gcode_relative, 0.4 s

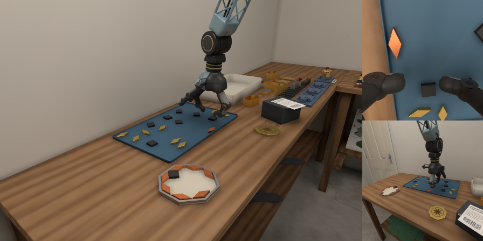R 692 -220 57, 7 -4 -100, 91 -41 8, 43, tips 0 -35 158, 30 124 157, 0 32 160, -30 124 157. Camera 515 715 445, 28 -87 -41, -96 -30 -2

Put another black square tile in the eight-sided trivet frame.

G91 G1 X-3.5 Y-46.0 Z-16.3 A0.3 B0.1 C4.9 S43.7
